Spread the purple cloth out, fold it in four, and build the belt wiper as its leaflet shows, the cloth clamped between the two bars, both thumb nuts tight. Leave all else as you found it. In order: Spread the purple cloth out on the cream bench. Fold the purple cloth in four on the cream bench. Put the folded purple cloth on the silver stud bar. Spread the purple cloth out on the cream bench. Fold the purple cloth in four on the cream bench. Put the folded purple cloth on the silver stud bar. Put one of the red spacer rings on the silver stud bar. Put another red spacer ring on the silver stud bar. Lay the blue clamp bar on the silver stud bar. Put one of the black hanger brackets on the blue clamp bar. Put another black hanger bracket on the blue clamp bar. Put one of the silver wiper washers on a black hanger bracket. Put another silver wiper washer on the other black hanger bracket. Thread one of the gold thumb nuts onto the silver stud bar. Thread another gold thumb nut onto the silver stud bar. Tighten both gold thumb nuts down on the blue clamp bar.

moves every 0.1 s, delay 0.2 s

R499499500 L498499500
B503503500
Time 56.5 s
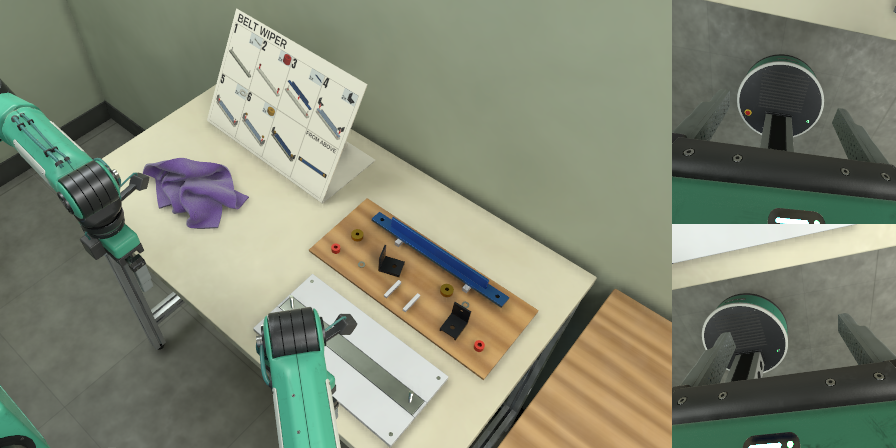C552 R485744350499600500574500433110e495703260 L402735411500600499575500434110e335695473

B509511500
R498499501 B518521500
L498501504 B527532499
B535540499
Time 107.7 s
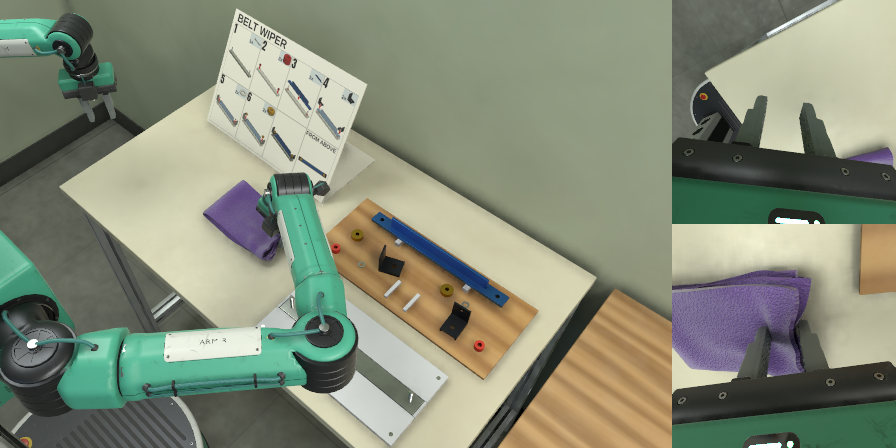C552 R465778460478595521569530434029e493715358 L362743521500600500597500523035e271701527

R496497503500500500490
R496498502500500500490
R497498502500500500493e500496504
R498499501500500500493
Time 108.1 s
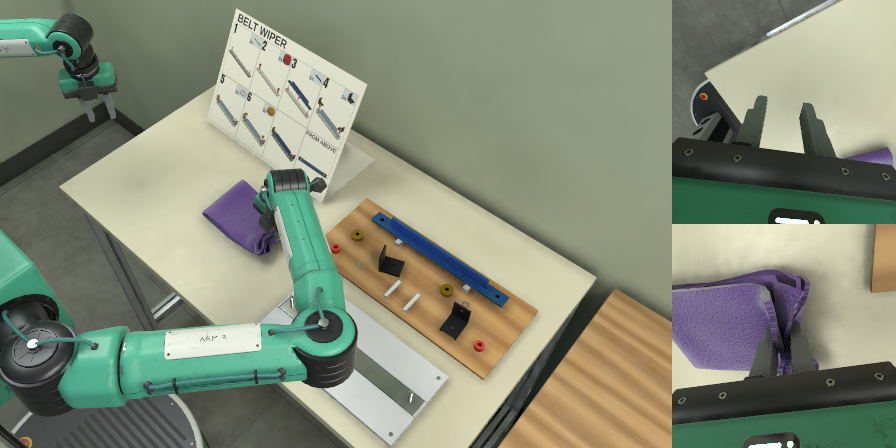C552 R463778461478595520569530434013e493714360 L362743521500600500597500523035e271701527

R499499500500500500494
R499499499501500500495
R499499499501500500495
hold
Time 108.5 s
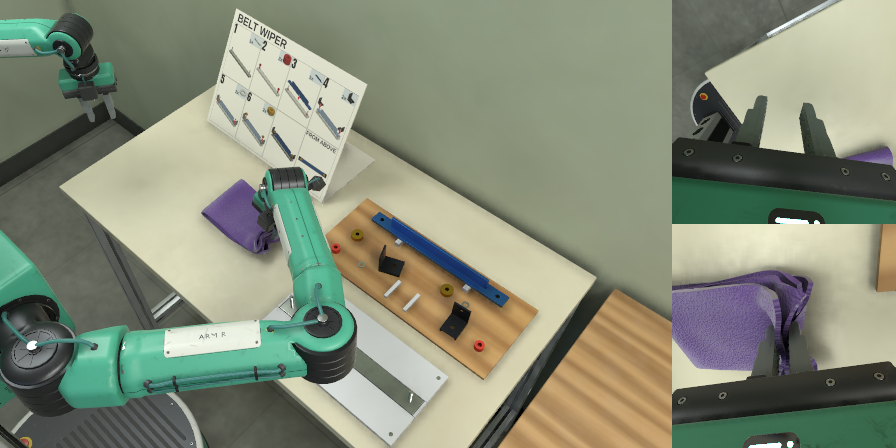C552 R463778462478595521569530434011e493713361 L362743521500600500597500523035e271701527

hold
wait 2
R498489501499499499500
R496476503497499497500
R492461506495500495500
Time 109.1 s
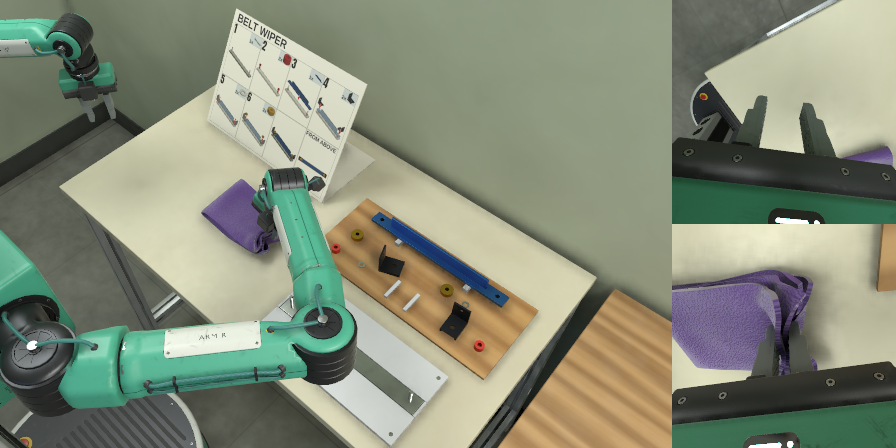C552 R462776462479596520569530434010e493713361 L362743521500600500597500523035e271701527

R488452508494500494500
R481446509494500494500
R473447509494499494500e491465530
R464452508495499495500
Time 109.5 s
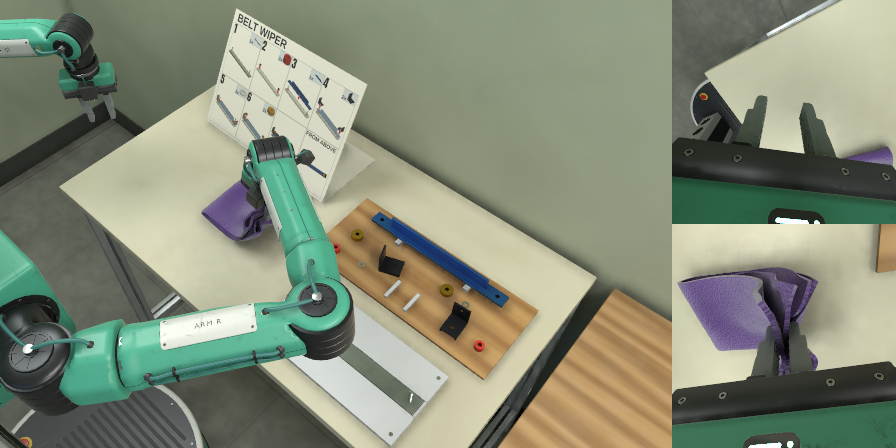C552 R458758465486598513571519432010e491702369 L362743521500600500597500523035e271701527

R457457508496499496500
R450464507496499497500
R447467506497499497500
R445469506498499497500
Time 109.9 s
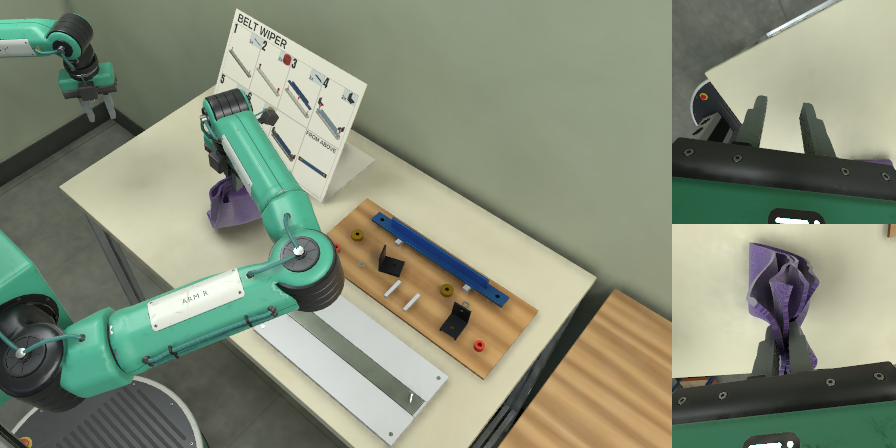C552 R440740469492599507573510432010e485689382 L362743521500600500597500523035e271701527

R445469505498499498500e477474534
R446469505498499498500e474474534
R447470505498499498500e471475534
R449472505498499498500e470478532
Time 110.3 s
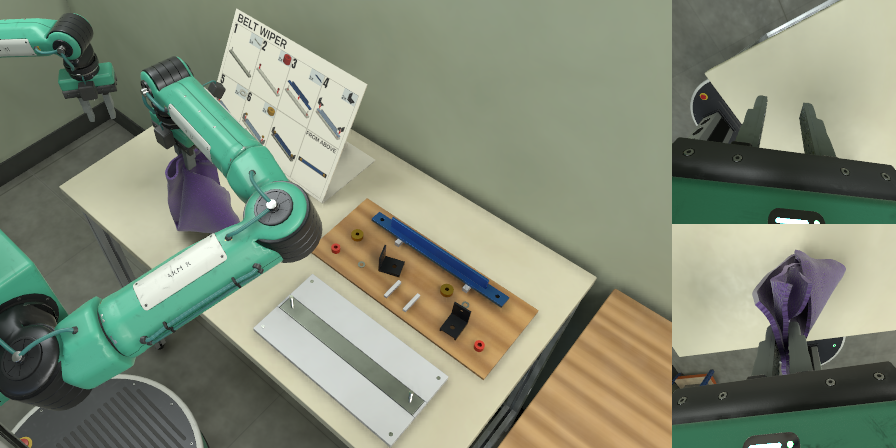C552 R418727471497600503574505433010e475678396 L362743521500600500597500523035e271701527

R452473505498499498500e469479529
R463479503e475484522
R474484501499499499500
R487492499
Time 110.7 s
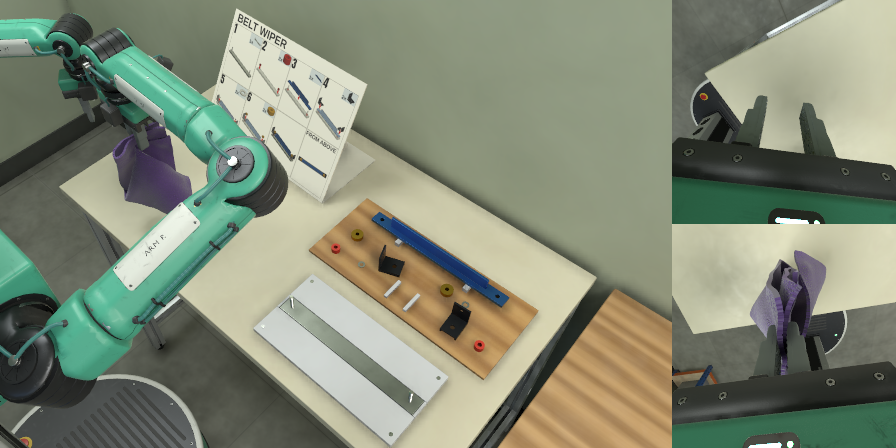C552 R397716474500600500575500433007e463669408 L362743521500600500597500523035e271701527

R496497499
hold
hold
hold
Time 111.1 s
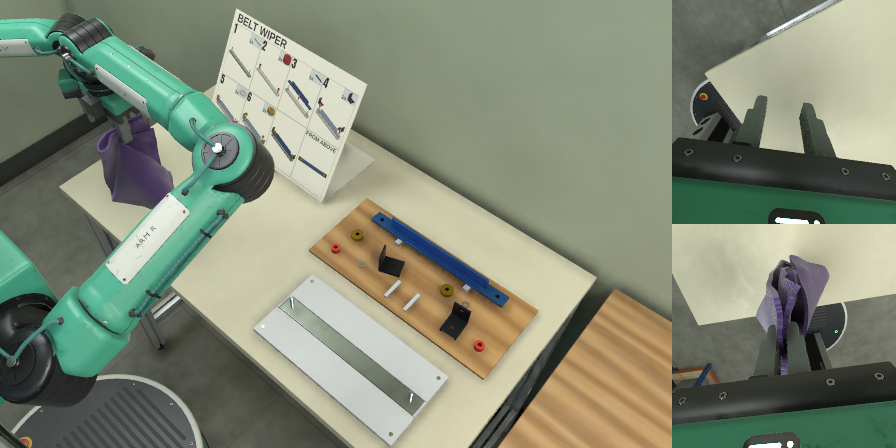C552 R395715474500600500575500434007e460668410 L362743521500600500597500523035e271701527

hold
hold
R501499497
hold
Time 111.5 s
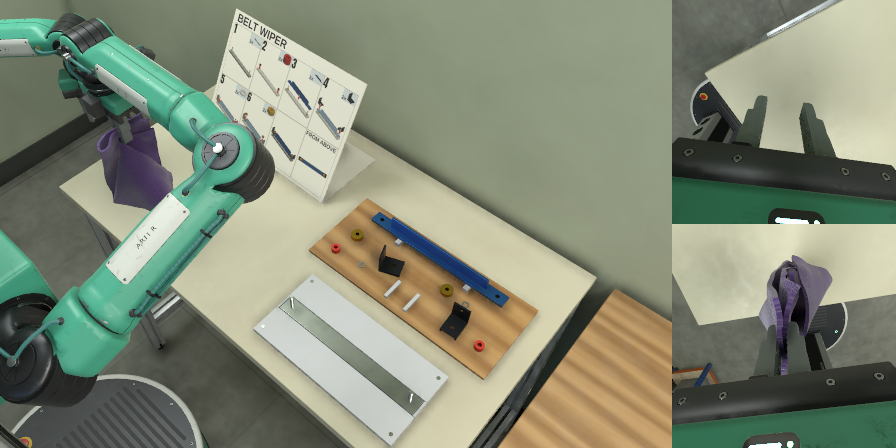C552 R395715474500600500575500434007e461668410 L362743521500600500597500523035e271701527

hold
hold
hold
hold
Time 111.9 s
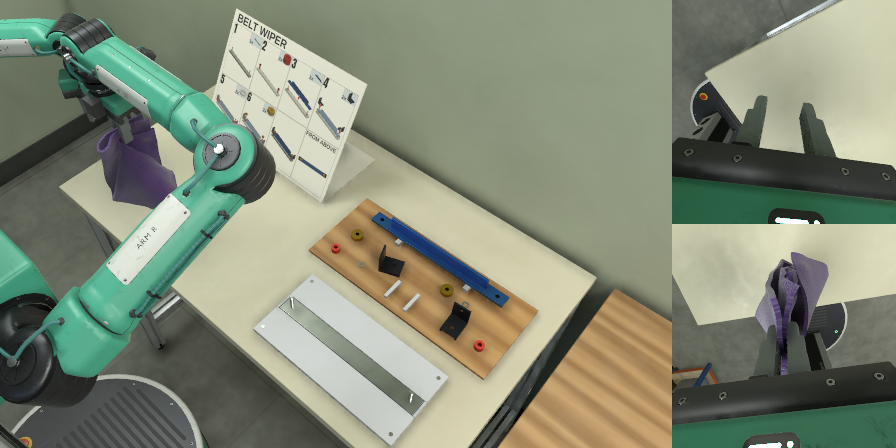C552 R395715473500600500575500434007e461668409 L362743521500600500597500523035e271701527

hold
hold
hold
hold
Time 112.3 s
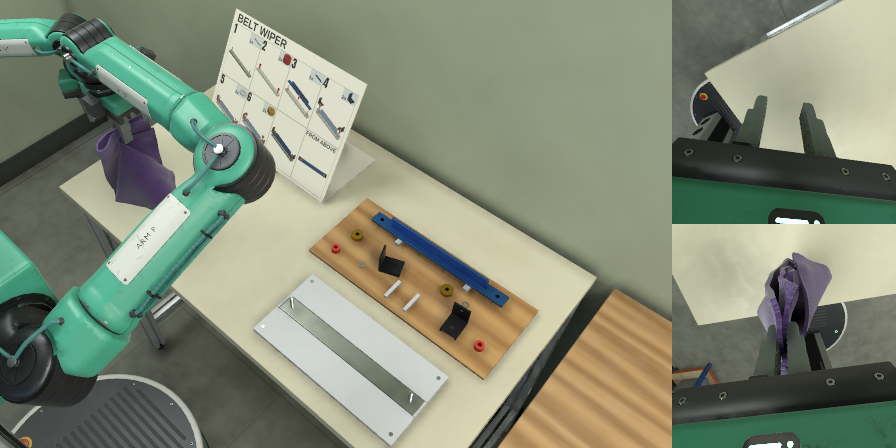C552 R395715473500600500575500434007e461668409 L362743521500600500597500523035e271701527

hold
hold
hold
hold
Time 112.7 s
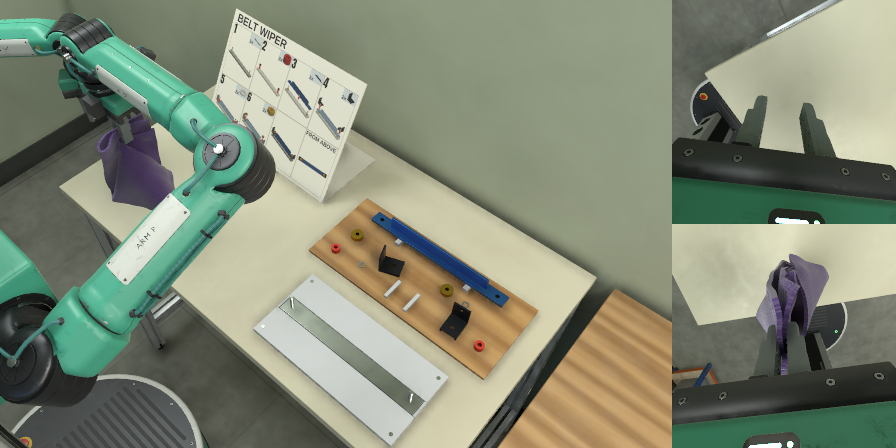C552 R395715473500600500575500434007e461668409 L362743521500600500597500523035e271701527

hold
hold
hold
B501495500
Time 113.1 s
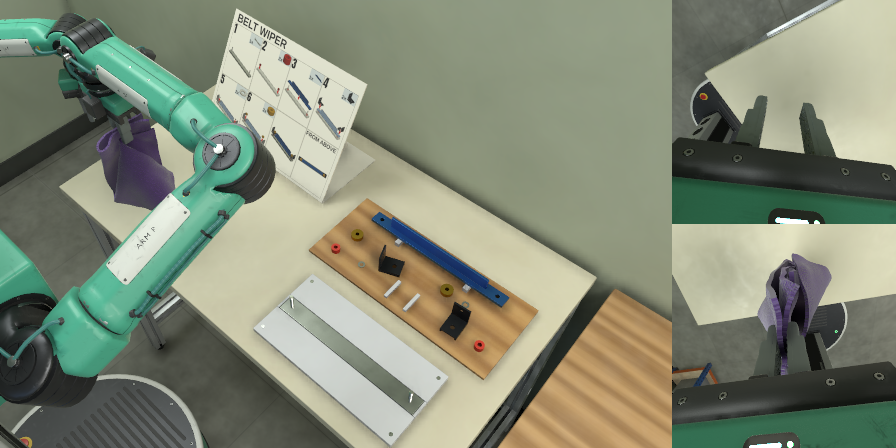C552 R395715473500600500575500434007e461668409 L362743521500600500597500523035e271701527

B501487500
B502477500
B503468500
B504459500
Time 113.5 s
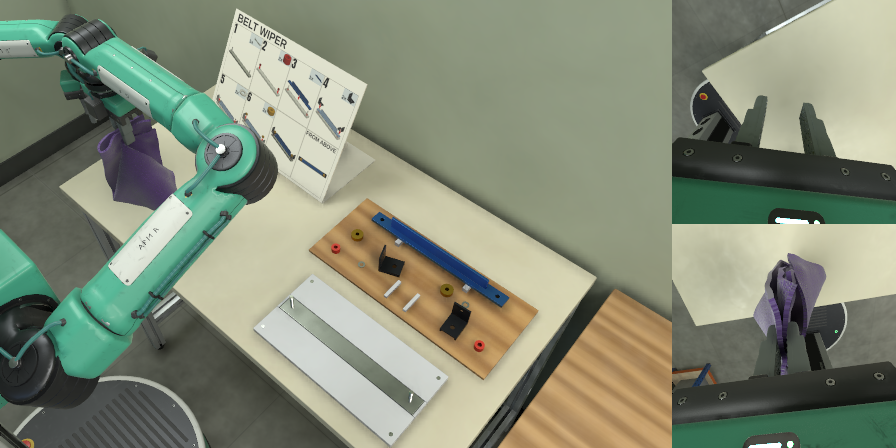C552 R400715470501600500575499434007e465668406 L367743518500600500597500523035e275701524

B504451500
B504445501
B505440501
B506435500
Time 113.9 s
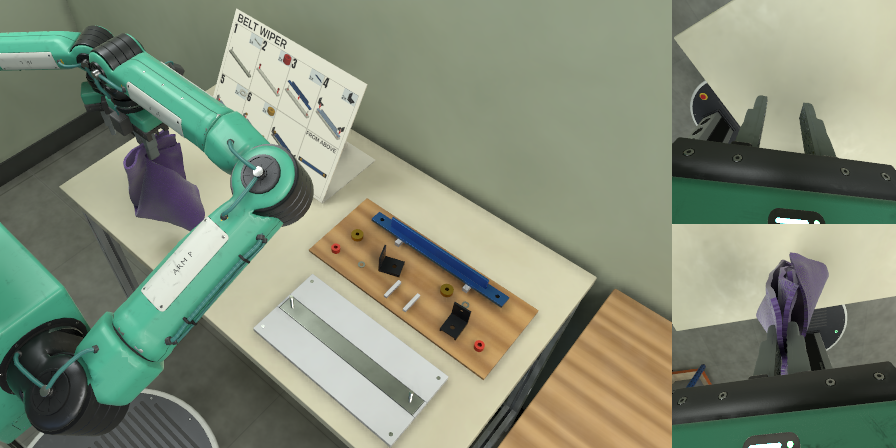C552 R414715459500600500575500434007e480668395 L381743507500600500597500523035e291701512

B506430500
B506427500
B506427500
B506428500
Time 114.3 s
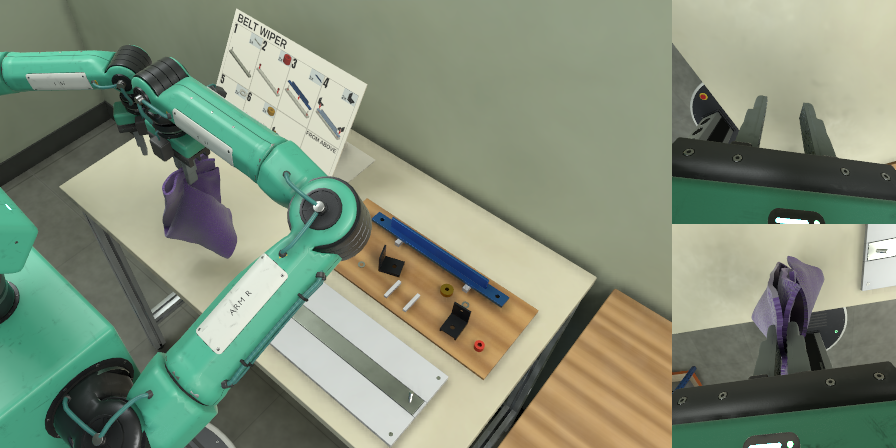C552 R437715442500600500575500434007e503668378 L404743490500600500597500523035e313701495

B506428500
B506431500
B506434500
B506439500
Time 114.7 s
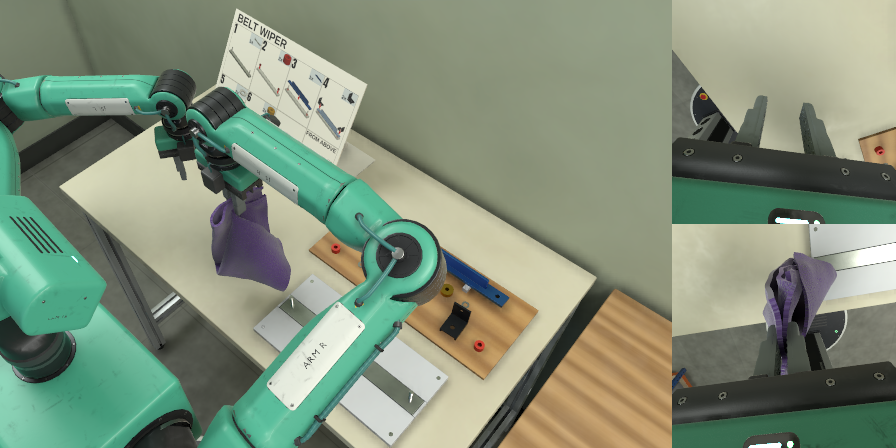C552 R461715424500600500575500434007e526668360 L428743472500600500597500523035e337701477

B505445500
B504451500
B503459500
B503468500
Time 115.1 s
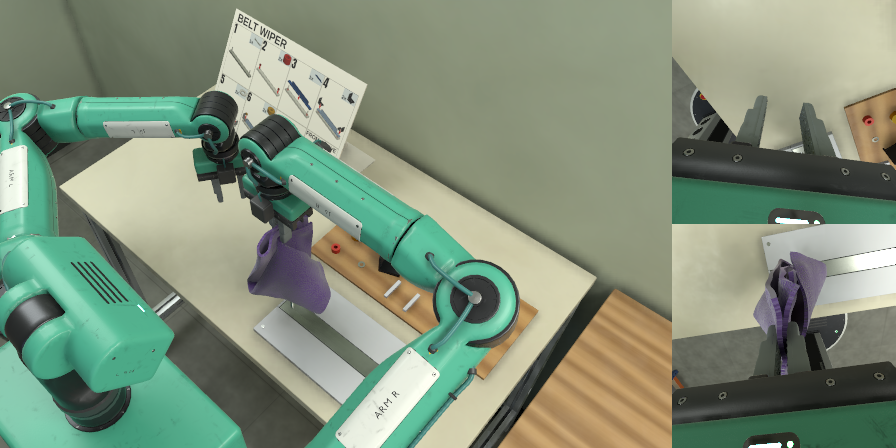C552 R480715410500600500575500434007e545668346 L447743458500600500597500523035e355701463

B502477500
B501486500
hold
hold
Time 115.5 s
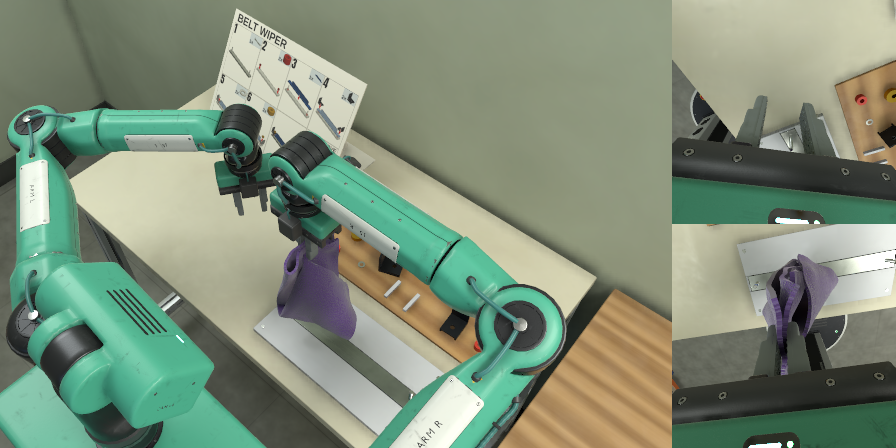C552 R489715404500600500575500434007e554668340 L455743451500600500597500523035e364701457

hold
hold
hold
hold
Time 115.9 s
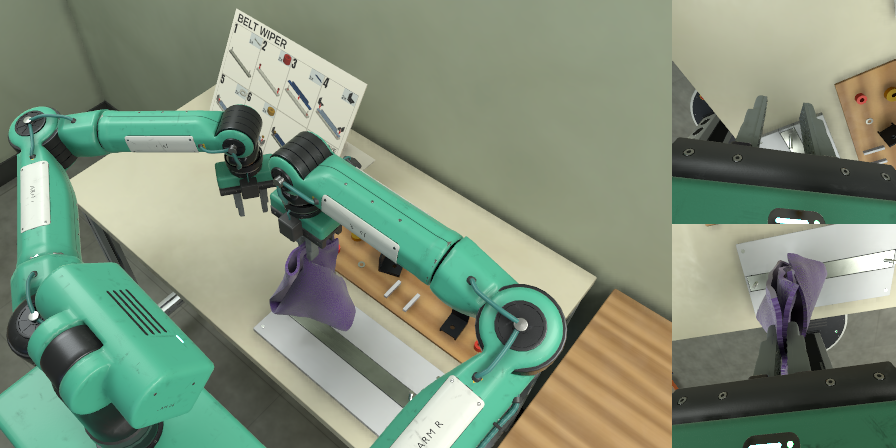C552 R488715404500600500575500434007e554668340 L455743452500600500597500523035e364701457

hold
hold
hold
hold
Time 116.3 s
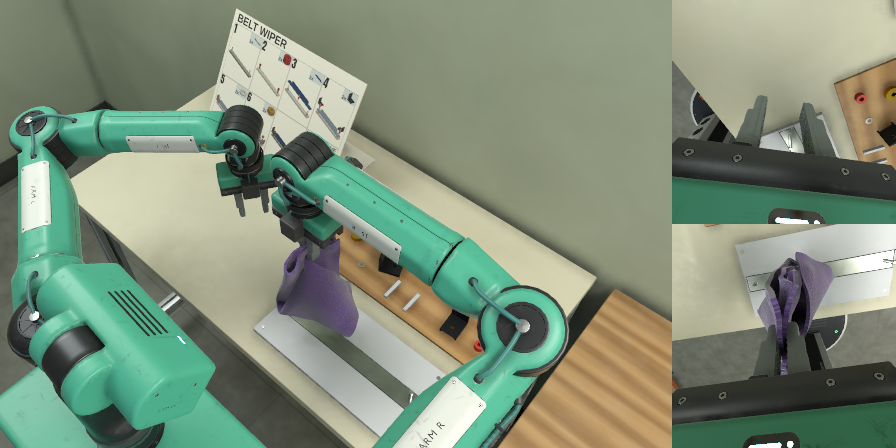C552 R488715404500600500575500434007e554668340 L455743452500600500597500523035e364701457

hold
hold
hold
hold
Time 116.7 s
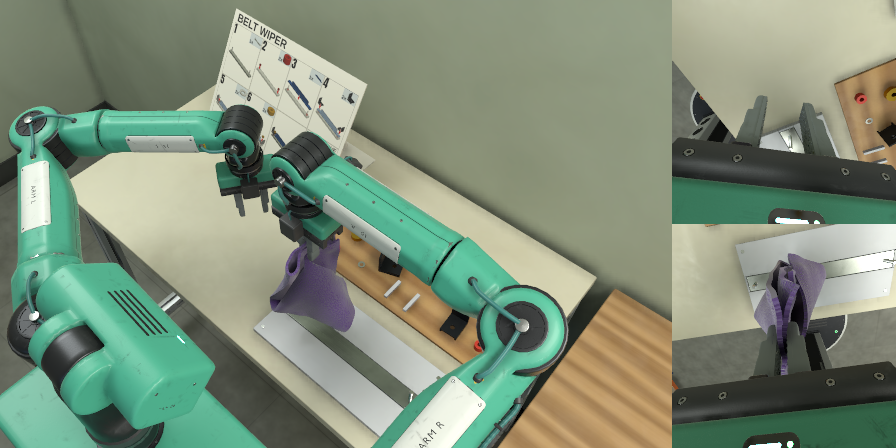C552 R488715404500600500575500434007e554668340 L455743452500600500597500523035e364701457

hold
hold
hold
hold
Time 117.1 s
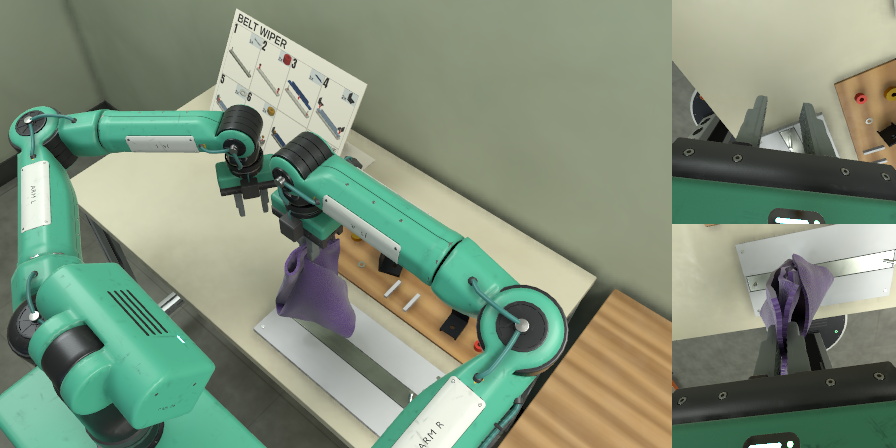C552 R488715404500600500575500434007e554668340 L455743452500600500597500523035e364701457

hold
hold
hold
hold
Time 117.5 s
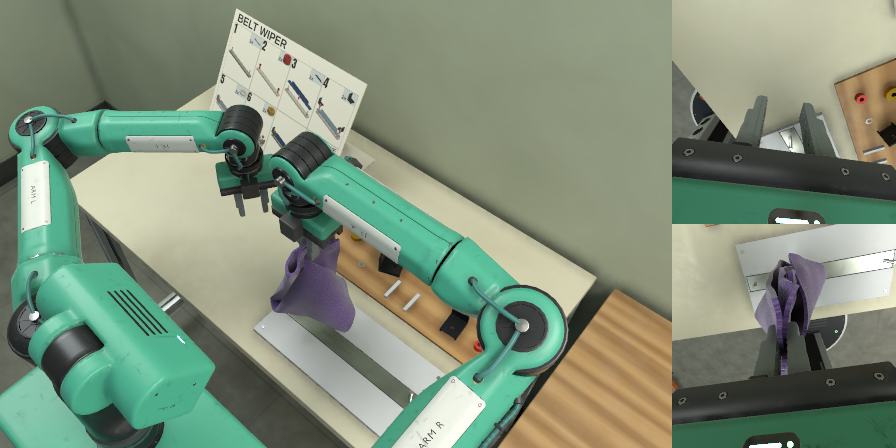C552 R488715404500600500575500434007e554668340 L455743452500600500597500523035e364701457

hold
hold
hold
hold
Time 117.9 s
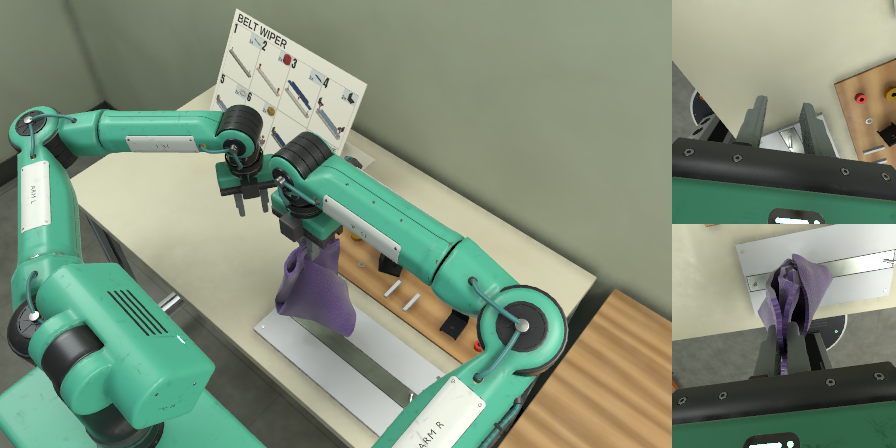C552 R488715404500600500575500434007e554668340 L455743452500600500597500523035e364701457

hold
hold
hold
hold
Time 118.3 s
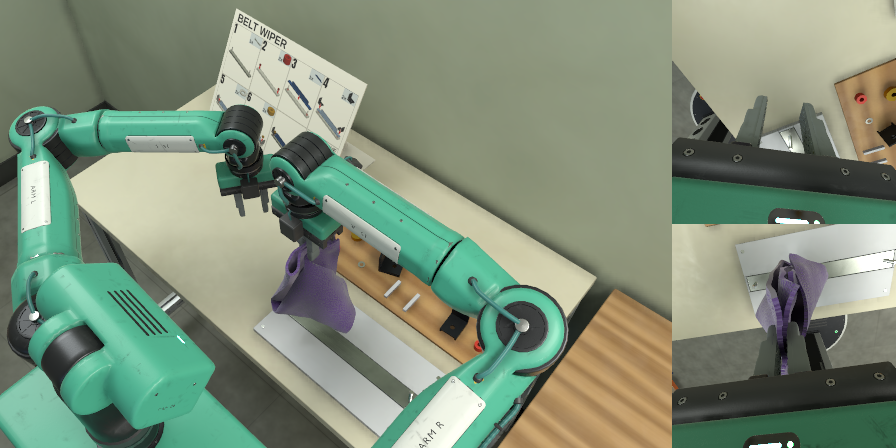C552 R488715404500600500575500434007e554668340 L455743452500600500597500523035e364701457

hold
hold
hold
hold
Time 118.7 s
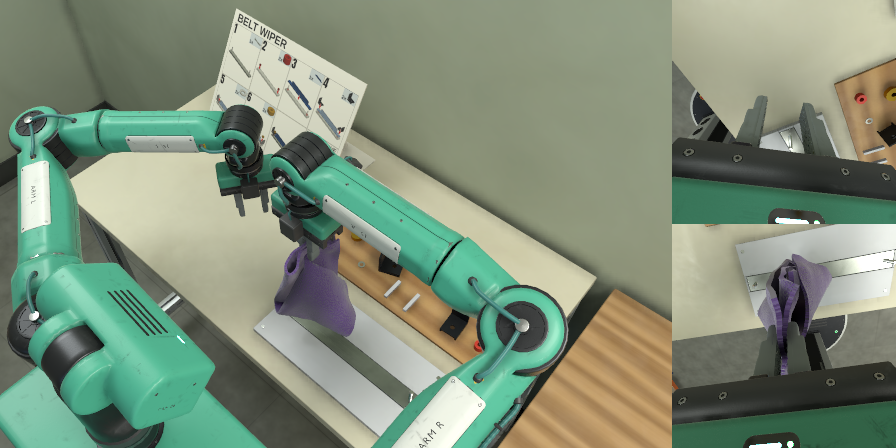C552 R488715404500600500575500434007e554668340 L455743452500600500597500523035e364701457

hold
hold
hold
hold
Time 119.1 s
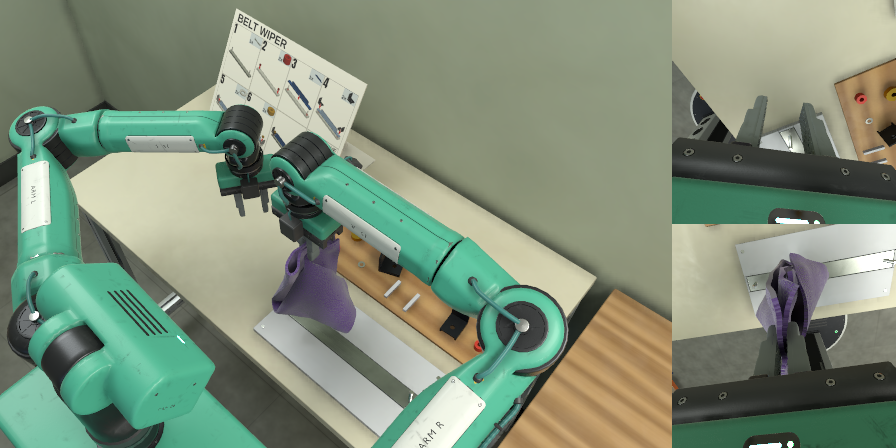C552 R488715404500600500575500434007e554668340 L455743452500600500597500523035e364701457

hold
hold
hold
hold
